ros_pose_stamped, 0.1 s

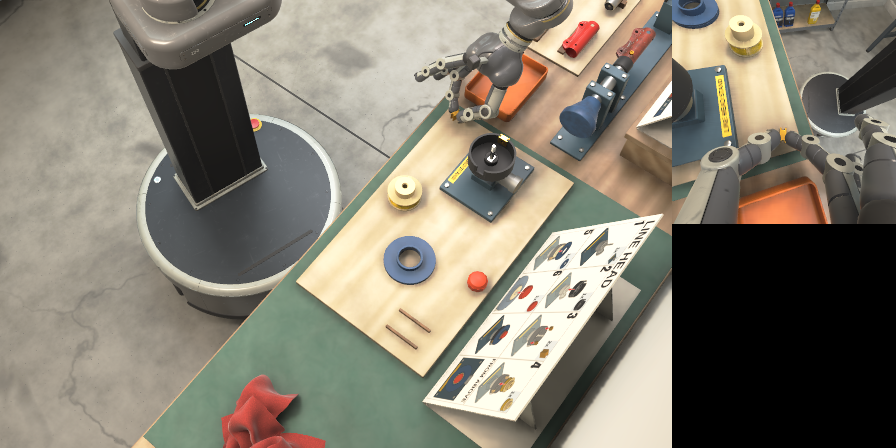R 464 379 54, -5 -57 -82, -100 0 6, 4, tips 0 -16 175, 30 100 174, 0 11 177, -30 100 175. Camera 1171 -296 1477, -40 20 -89, 55 84 -5
pose: {position: {x: 0.4637, y: 0.3792, z: 0.0539}, orientation: {x: 0.682, y: -0.668, z: 0.191, w: 0.229}}
gripper: {position: 0.0042}
thumb: {thumb_x: 0.0000, thumb_y: -0.0165, thumb_z: 0.1754}
index: {index_x: 0.0303, index_y: 0.0996, index_z: 0.1740}
middle: {middle_x: 0.0000, middle_y: 0.0111, middle_z: 0.1774}
ring: {ring_x: -0.0303, ring_y: 0.0995, ring_z: 0.1747}

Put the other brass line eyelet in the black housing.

pose: {position: {x: 0.4619, y: 0.3623, z: 0.0687}, orientation: {x: 0.733, y: -0.616, z: 0.201, w: 0.205}}
gripper: {position: 0.0000}
thumb: {thumb_x: 0.0000, thumb_y: -0.0080, thumb_z: 0.1724}
index: {index_x: 0.0303, index_y: 0.0943, index_z: 0.1767}
middle: {middle_x: 0.0000, middle_y: -0.0005, middle_z: 0.1730}
ring: {ring_x: -0.0303, ring_y: 0.0984, ring_z: 0.1753}
